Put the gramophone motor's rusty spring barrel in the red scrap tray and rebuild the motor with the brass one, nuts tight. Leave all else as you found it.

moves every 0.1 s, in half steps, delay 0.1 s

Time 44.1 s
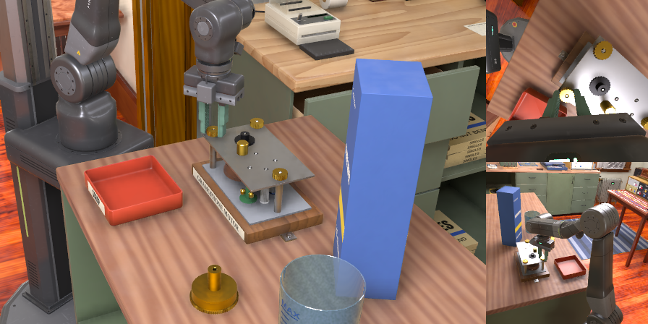C531 R488683580500600500596500472027e431585642

R498496504500378500500
R498496504500378500500
R495496504500378500500
R495496504500378500500
R495496504500378500500
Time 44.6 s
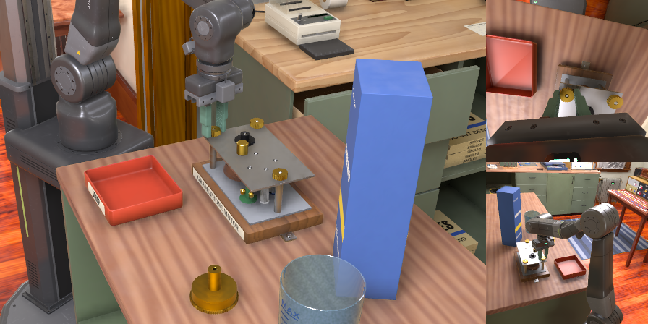C531 R488683580500600500567500574027e431585642

R495496504500378500500
R495496504500378500500
R495496504500378500500
R497494502500378500500
R497494502500378500500
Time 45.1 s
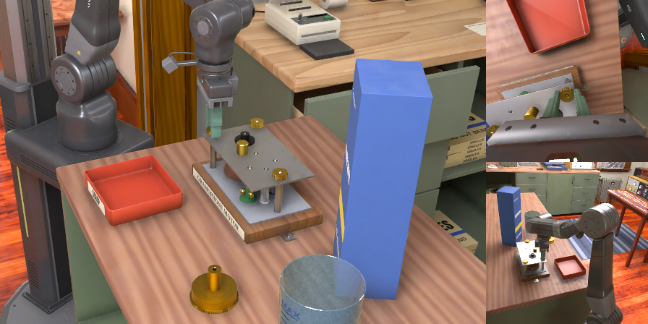C531 R488683580500600500463500593027e431585642

R496494501500378500500
R496494501500378500500
R496494501500378500500
R496494501500378500500
R496494501500382500500
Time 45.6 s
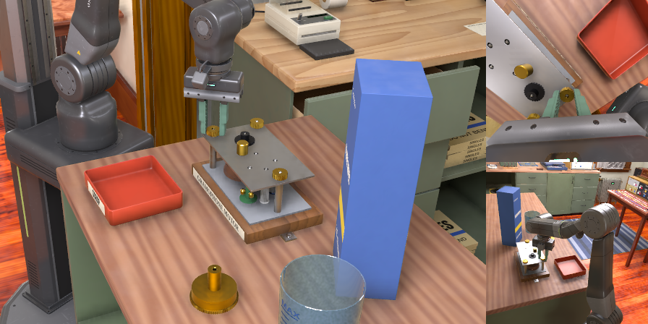C531 R488683580500600500400500507027e431585642

R498494501500402500500
R498494501500428500500
R498494501500462500500
hold
R498494501499498498500
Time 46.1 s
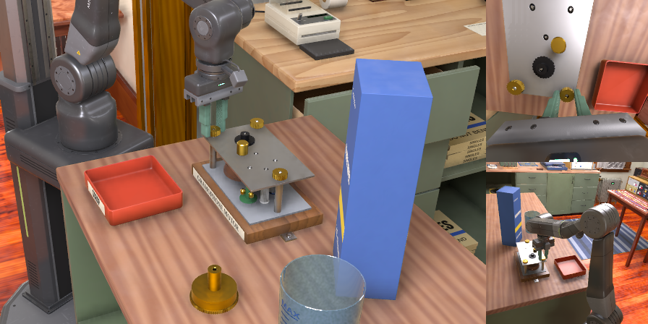C531 R488683580500600500424500435027e431585642

hold
R498494501500500500500
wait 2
R498496501500500500510
R498498501500504500500
R498500501500526500500
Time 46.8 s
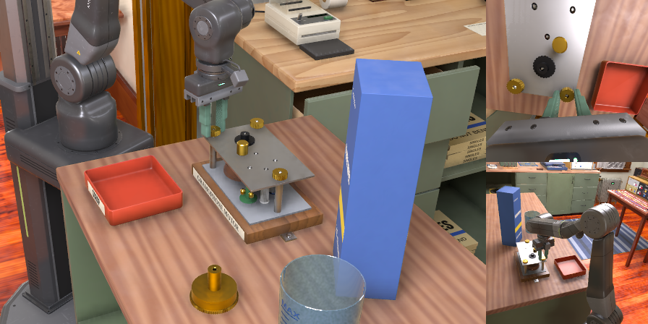C531 R488683580500600500424500435031e431585642

R497500502500552500500
R498500501500584500500
R498500501500608500500
R498500501500620500500
R498500501500622500500
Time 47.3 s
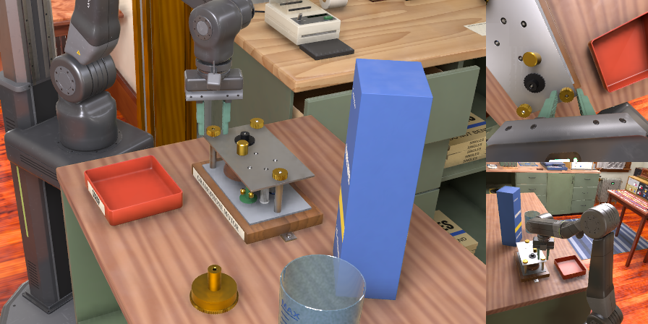C531 R488683580500600500400500498037e431585642

R498498501500622500500
R498498501500622500500
R498498501500622500500
R498500501500622500500
R498500501500622500500
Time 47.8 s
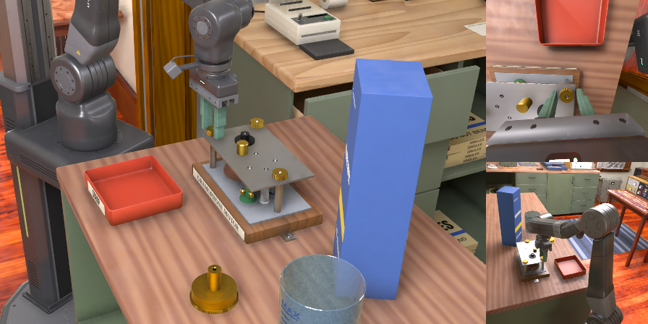C531 R488683580500600500465500594037e431585642

R500500503500622500500
R500498503502622499500
R498498501502622499500
R497498500500622500500
R498500501500622500500
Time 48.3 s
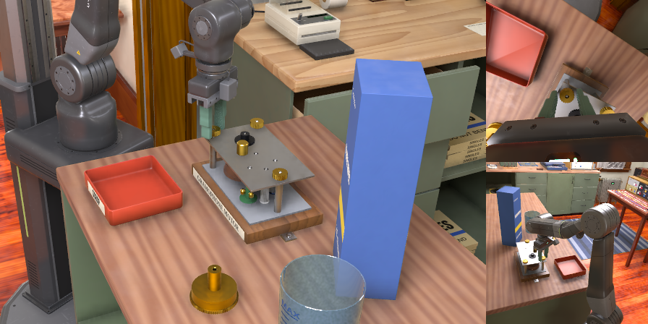C531 R488683580501600500561500579037e431585642

R500500503500622500500
R498498501500618500463
R498498501500598500500
R498498501502572499500
R498500501502538499500
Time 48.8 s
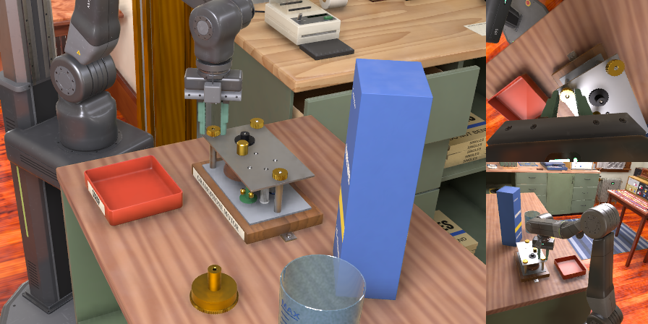C531 R488683580500600500600500491027e431585642

R497500502500514500500
hold
hold
hold
hold
R497498502500474500500
